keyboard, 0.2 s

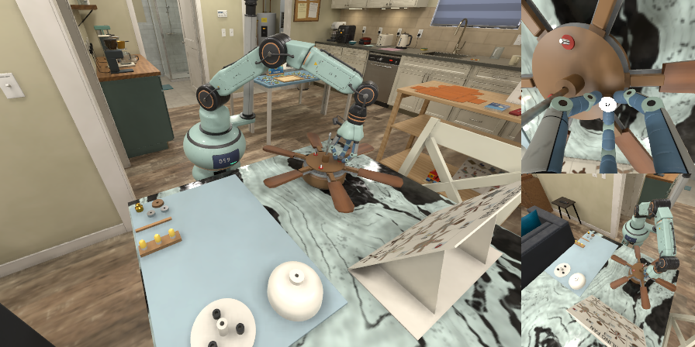R 316 474 794, -15 99 0, 99 15 -6, 21, tips 0 -19 147, 16 8 146, -16 10 146. Base. Camera 574, 0 57 82, 100 0 0

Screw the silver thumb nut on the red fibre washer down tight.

> k4 e24 x15
